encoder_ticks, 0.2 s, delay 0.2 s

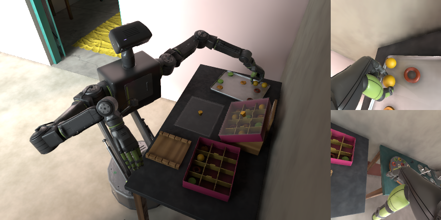R joints 98 64 -63 123 -100 97 -124, 423 -249 238, 0 0 -100, 100 0 0, 96, tips 15 -12 123, 21 106 124, 4 106 125, -13 107 122, -28 104 102. L joints 68 105 -85 76 74 -45 44, 290 771 29, 1 0 -100, -50 -87 0, 16, tips 15 -25 124, 15 -69 125, 7 -44 70, -10 -40 62, -21 -39 56. Torso joints 330. Base. Camera 985 -504 1053, -58 44 -69, 61 79 -2
3163,2772,1328,3447,908,3152,635,96,15,-12,123,21,106,124,4,106,125,-13,107,122,-28,104,102,2822,3240,1083,2917,2894,1535,2546,16,15,-25,124,15,-69,125,7,-44,70,-10,-40,62,-21,-39,56,330,0,0,2048

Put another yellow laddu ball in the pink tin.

3163,2772,1328,3447,908,3152,635,96,15,-12,123,21,106,124,4,106,125,-13,107,122,-28,104,102,2827,3255,1119,2940,2892,1497,2535,1,15,-30,123,16,-64,124,7,-44,67,-10,-41,60,-21,-40,54,331,0,0,2048
